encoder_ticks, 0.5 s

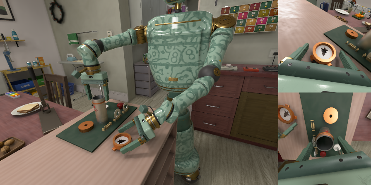R joints 80 48 -78 88 114 -109 -113, 525 -292 139, 0 0 -100, 12 -99 0, 82. L joints 51 -7 -50 38 -101 25 -69, 627 -118 25, 52 -74 -42, -82 -57 0, 102. Torso joints 353. Base. Camera 960 111 379, -85 -37 -38, -38 92 -6
2963,2590,1157,3050,3347,813,766,82,2623,1973,1482,2484,901,2335,1261,102,353,0,0,2048

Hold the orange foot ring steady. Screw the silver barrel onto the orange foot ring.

2962,2588,1157,3045,3347,814,763,22,2625,1969,1485,2476,906,2336,1252,36,353,0,0,2048
